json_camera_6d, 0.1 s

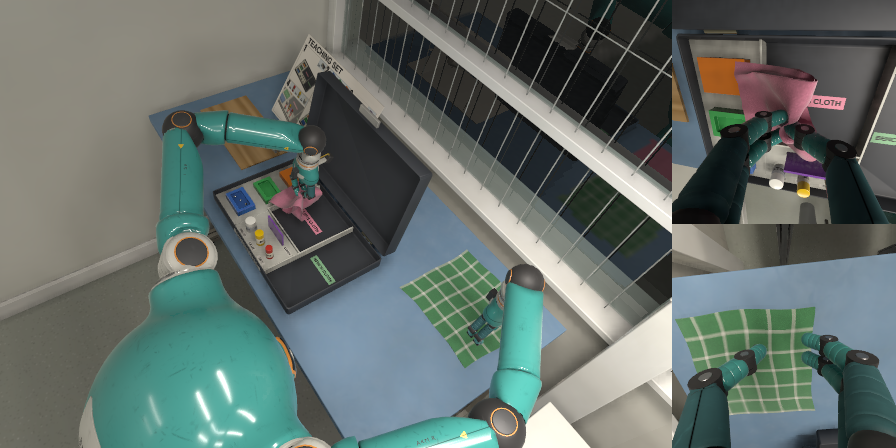R 363 258 1132, -8 60 79, -86 36 -36, 38, tips 0 -28 145, 12 27 146, -12 27 147. L -97 -93 1345, -16 47 87, 52 78 -33, 0, tips 0 8 145, 12 -4 148, -12 -3 146. Base. Camera 1129, 7 -60 -80
{"right": {"position": [0.363, 0.258, 1.132], "rotation": [0.506, 0.709, -0.490, -0.859, 0.364, -0.361], "gripper": 0.038, "thumb": [0.000, -0.028, 0.145], "index": [0.012, 0.027, 0.146], "middle": [-0.012, 0.027, 0.147]}, "left": {"position": [-0.097, -0.093, 1.345], "rotation": [0.837, -0.400, 0.374, 0.524, 0.784, -0.333], "gripper": 0.000, "thumb": [0.000, 0.008, 0.145], "index": [0.012, -0.004, 0.148], "middle": [-0.012, -0.003, 0.146]}, "base": [0.000, 0.000, 0.000]}

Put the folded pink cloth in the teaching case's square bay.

{"right": {"position": [0.363, 0.258, 1.132], "rotation": [0.505, 0.710, -0.491, -0.860, 0.361, -0.362], "gripper": 0.038, "thumb": [0.000, -0.028, 0.145], "index": [0.012, 0.027, 0.146], "middle": [-0.012, 0.027, 0.146]}, "left": {"position": [-0.086, -0.067, 1.350], "rotation": [0.837, -0.401, 0.373, 0.512, 0.815, -0.271], "gripper": 0.000, "thumb": [0.000, -0.009, 0.137], "index": [0.012, 0.011, 0.140], "middle": [-0.012, 0.009, 0.140]}, "base": [0.000, 0.000, 0.000]}
